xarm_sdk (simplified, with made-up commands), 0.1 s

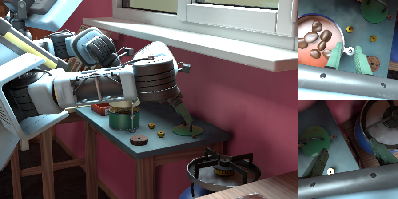R 564 -319 843, 49 -22 -84, -43 -90 -1, 88. L 503 -121 866, 53 -9 -85, -17 -98 0, 27. Base. Camera -342 -1289 1255, 60 76 -26, 79 -62 1
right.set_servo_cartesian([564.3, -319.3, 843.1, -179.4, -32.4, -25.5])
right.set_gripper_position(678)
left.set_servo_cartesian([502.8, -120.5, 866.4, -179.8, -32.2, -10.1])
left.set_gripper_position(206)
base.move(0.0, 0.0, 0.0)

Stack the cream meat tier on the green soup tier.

right.set_servo_cartesian([564.2, -319.3, 843.1, -179.4, -32.4, -25.5])
left.set_servo_cartesian([501.8, -120.3, 861.4, -179.6, -32.2, -10.2])
left.set_gripper_position(0)
